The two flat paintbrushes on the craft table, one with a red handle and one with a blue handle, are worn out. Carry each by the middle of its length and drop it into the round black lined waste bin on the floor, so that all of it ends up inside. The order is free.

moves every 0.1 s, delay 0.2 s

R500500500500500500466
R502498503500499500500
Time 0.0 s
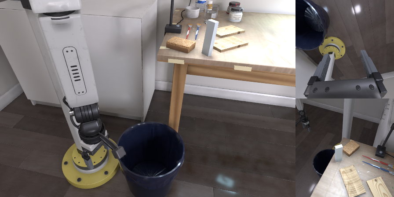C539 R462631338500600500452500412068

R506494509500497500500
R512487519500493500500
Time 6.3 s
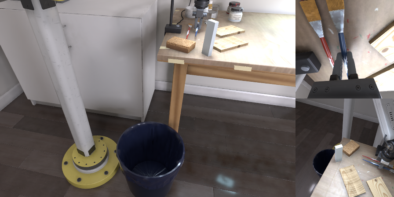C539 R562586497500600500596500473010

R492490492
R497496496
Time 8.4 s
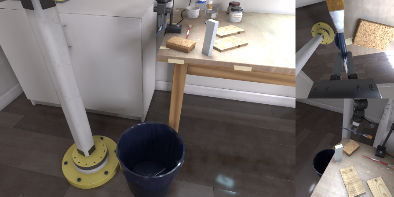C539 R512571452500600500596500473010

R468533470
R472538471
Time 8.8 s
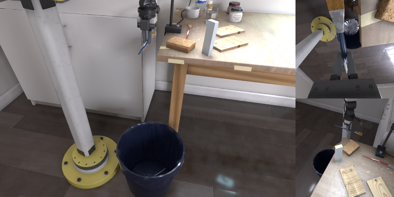C539 R497583438500600500596500473010

R489547477
R493549478
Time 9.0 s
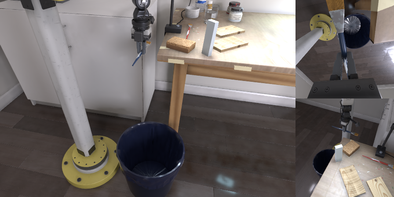C539 R492592432500600500596500473010

R497550479
R501551479
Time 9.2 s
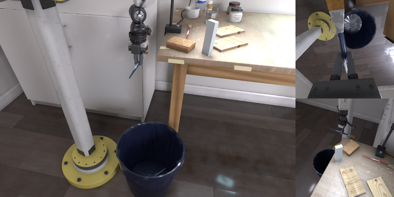C539 R489602427499600500596501473010

R504551480
R507550480
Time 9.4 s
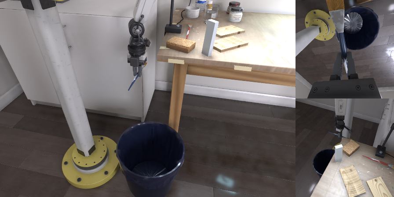C539 R489613423500600500596500473010

R509549480
R511549480
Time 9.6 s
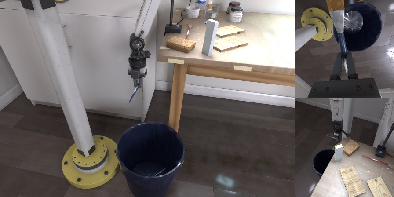C539 R489624418500600500596500473010

R512549480
R513549480
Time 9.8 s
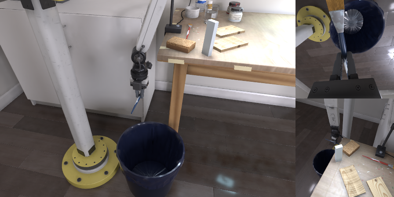C539 R491635414500600500596500473010

R514548480
R514546481
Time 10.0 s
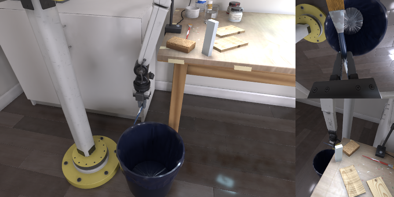C539 R494646410499600500596501473010

R513543482
R512538484
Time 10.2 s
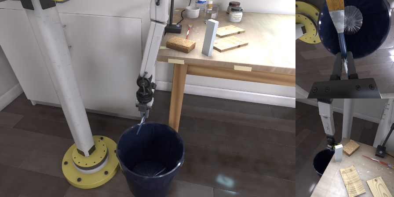C539 R497657406499600500596501473010

R510531487
R508522491
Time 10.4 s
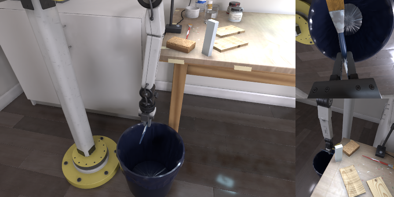C539 R499666402499600500596501473010

R505512495500500499524
R502505498
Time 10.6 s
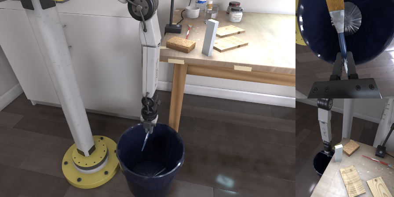C539 R501673399499600500596501473010

hold
hold
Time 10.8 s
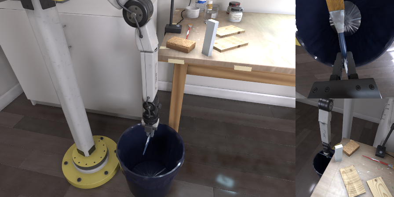C539 R502676398500600500596500473018

hold
hold
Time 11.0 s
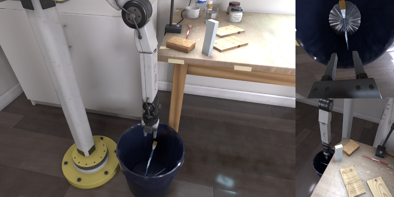C539 R502677397500600500596500473034

hold
hold
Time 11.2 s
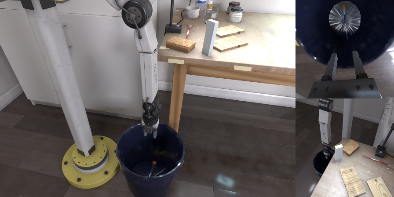C539 R502677397500600500596500473034

hold
hold
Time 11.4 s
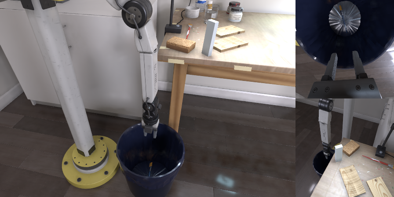C539 R502677397500600500596500473034

hold
hold
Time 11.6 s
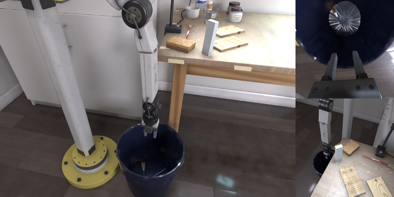C539 R502676397500600500596500473034

hold
R501493501
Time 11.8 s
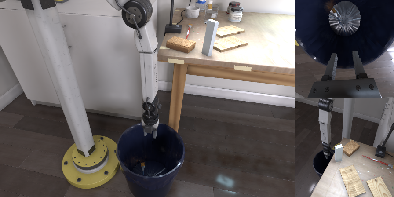C539 R502676397500600500596500473034

R503484502
R506470504
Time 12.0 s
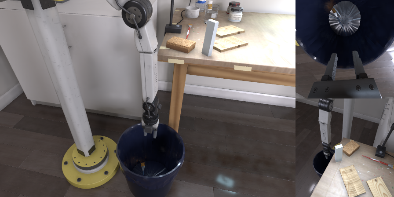C539 R502676397500600500596500473034

R508459506500500500500
R510451507
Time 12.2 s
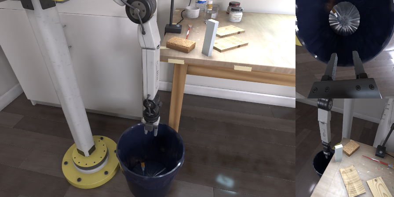C539 R503672398500600500596500473034

R510448507500500500500
R510446507
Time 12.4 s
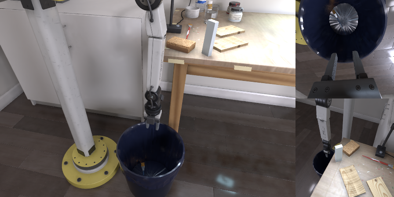C539 R505662399500600500596500473034

R510446507
R510447507500500500500
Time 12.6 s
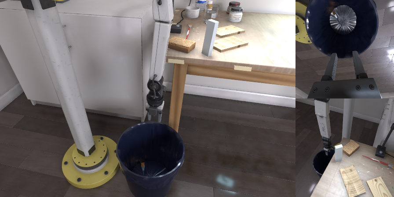C539 R507651401501600500596499473034

R510447507
R510447508
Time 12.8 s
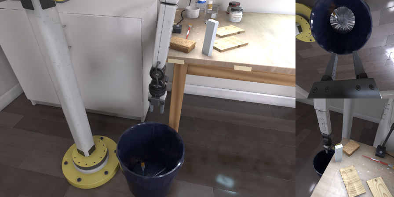C539 R510639402501600500596499473034

R511447508500500499500
R511447509
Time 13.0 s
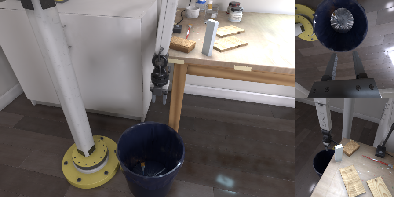C539 R512627404501600500596499473034

R511447510
R512448513
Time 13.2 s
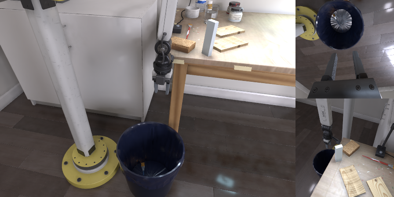C539 R514616406502600499596498473034

R513450516
R514452520500499500500
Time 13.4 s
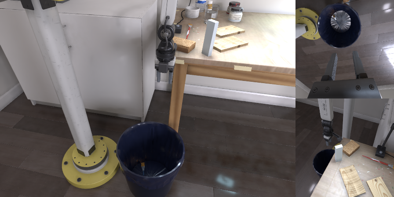C539 R516607407502600499596498473034

R515454524
R517458530500500500500
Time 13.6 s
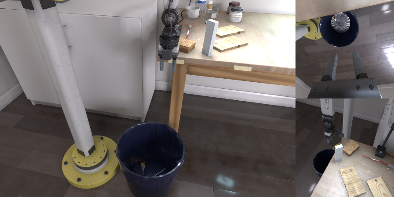C539 R519594412502600500596498473034

R518463536501500499500
R519470541
